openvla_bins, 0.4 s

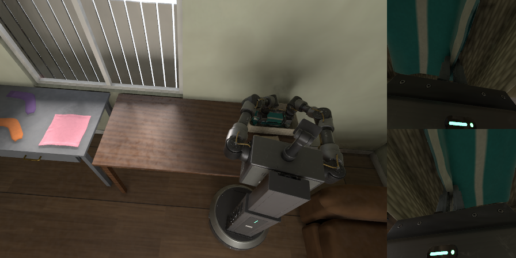R 750 -43 1729, -3 57 82, 9 -82 57, 9. L 557 -61 1734, -4 57 82, -9 82 -57, 9. Base. Camera 1408, 4 -57 -82

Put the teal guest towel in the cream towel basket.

128 129 128 129 127 129 44 128 129 127 129 128 128 43 128 128 128
